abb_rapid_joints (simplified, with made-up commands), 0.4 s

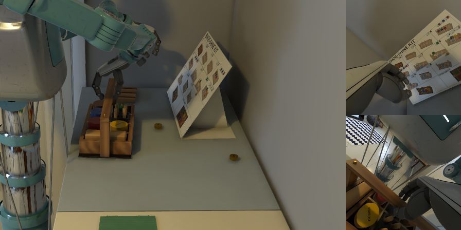R joints 60 -20 -96 45 100 -87 -112, 270 118 145, -1 -1 -100, -100 6 1, 29, tips 15 25 125, 24 69 125, 6 69 126. L joints -11 13 13 124 4 -60 15, 416 369 214, 28 8 -96, -91 -28 -29, 13, tips 15 -33 124, 24 -61 125, 6 -61 125. Torso joints 456. Base. Camera 325 -1461 800, 9 91 -41, 100 -8 5
T_ROB_R: MoveAbsJ [60.4,-19.9,-95.6,45.4,99.9,-86.9,-112.3], v10, fine, tool0;
T_ROB_R: g_MoveTo 29.4;
T_ROB_R: Set_thumb [14.8,24.6,124.7];
T_ROB_R: Set_index [23.8,68.8,125.3];
T_ROB_R: Set_middle [6.3,69.2,125.6];
T_ROB_L: MoveAbsJ [-10.8,13.2,12.8,124.2,4.0,-60.5,14.9], v10, fine, tool0;
T_ROB_L: g_MoveTo 13.1;
T_ROB_L: Set_thumb [15.0,-32.7,124.2];
T_ROB_L: Set_index [23.8,-60.9,125.2];
T_ROB_L: Set_middle [6.0,-60.6,124.9];
Set_torso [456.1];
Set_base [0.0,0.0,0.0];

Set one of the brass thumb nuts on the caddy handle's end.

T_ROB_R: MoveAbsJ [62.5,-16.0,-93.7,53.6,100.4,-87.3,-106.7], v100, fine, tool0;
T_ROB_R: g_MoveTo 29.3;
T_ROB_R: Set_thumb [14.6,24.1,124.7];
T_ROB_R: Set_index [23.9,69.1,125.2];
T_ROB_R: Set_middle [6.3,69.8,125.6];
T_ROB_L: MoveAbsJ [-10.7,14.3,9.3,122.0,4.7,-59.2,12.7], v80, fine, tool0;
T_ROB_L: g_MoveTo 32.6;
T_ROB_L: Set_thumb [15.0,-21.5,124.2];
T_ROB_L: Set_index [23.7,-72.1,125.1];
T_ROB_L: Set_middle [6.0,-72.0,124.8];
Set_base [0.0,0.3,0.0];
